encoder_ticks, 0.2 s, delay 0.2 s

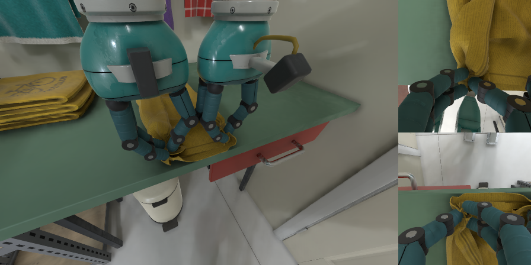R joints 74 50 -68 123 78 -91 -12, 347 -107 891, 1 0 -100, -16 99 0, 0, tips 0 -10 145, 12 5 146, -12 6 147. L joints 109 33 -101 113 -86 61 17, 336 -5 892, 0 -1 -100, 14 -99 1, 0, tips 0 13 145, 12 -3 147, -12 -3 146. Torso joints 482. Base. Head -15 42. Camera 189 -22 1043, 72 -19 -67, -26 -97 0
2891,2613,1276,3446,2933,1013,1907,0,0,-10,145,12,5,146,-12,6,147,3292,2418,895,3328,1071,2743,2239,0,0,13,145,12,-3,147,-12,-3,146,482,0,0,2048,1878,2526

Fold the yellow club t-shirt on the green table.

2932,2627,1308,3454,2994,986,1912,0,0,11,133,12,-10,138,-12,-13,137,3326,2446,925,3338,1124,2773,2215,0,0,-10,134,12,16,137,-12,13,137,482,0,0,2048,1878,2526
